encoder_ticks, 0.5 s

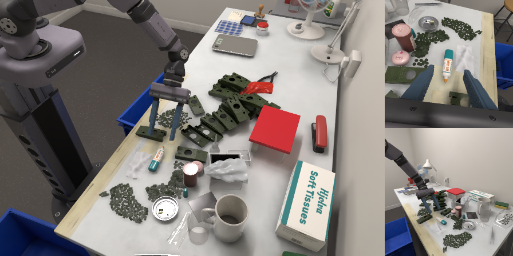R joints -22 62 82 -49 63 -40, 528 -12 823, 6 -70 -71, -100 -9 1, 66. Torso joints 820. Camera 854 -539 1503, -26 64 -73, 93 38 0
1802,2757,2976,1490,2764,1591,66,820

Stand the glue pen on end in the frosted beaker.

1805,2782,2963,1484,2753,1608,44,820
